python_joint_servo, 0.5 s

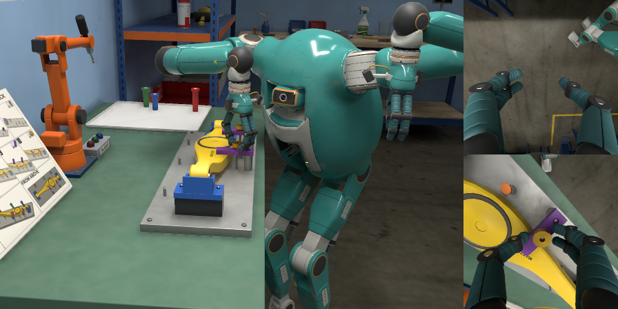R joints 108 32 -66 110 91 -98 10, 375 37 902, -1 -1 -100, -2 100 -1, 37, tips 0 -27 145, 12 26 147, -12 26 147. L joints 118 131 -75 121 -65 102 -119, 296 464 1034, 0 -1 -100, -76 -65 1, 59, tips 0 39 145, 12 -38 147, -12 -38 147. Torso joints 402. Base. Camera 1238 979 1330, -63 -70 -34, -75 66 3
right.servo_j([1.893, 0.562, -1.148, 1.923, 1.586, -1.709, 0.173])
right.gripper.move(0.037)
right.move_thumb(0.000, -0.027, 0.145)
right.move_index(0.012, 0.026, 0.147)
right.move_middle(-0.012, 0.026, 0.147)
left.servo_j([2.051, 2.281, -1.310, 2.120, -1.137, 1.778, -2.079])
left.gripper.move(0.059)
left.move_thumb(0.000, 0.039, 0.145)
left.move_index(0.012, -0.038, 0.147)
left.move_middle(-0.012, -0.038, 0.147)
torso.move(0.402)
base.move(0.000, 0.000, 0.000)

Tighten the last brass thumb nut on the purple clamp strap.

right.servo_j([1.889, 0.564, -1.142, 1.918, 1.581, -1.715, -0.938])
right.move_index(0.012, 0.026, 0.146)
right.move_middle(-0.012, 0.027, 0.146)
left.servo_j([2.050, 2.281, -1.311, 2.121, -1.138, 1.777, -2.079])
left.gripper.move(0.061)
left.move_thumb(0.000, 0.040, 0.145)
left.move_index(0.012, -0.039, 0.147)
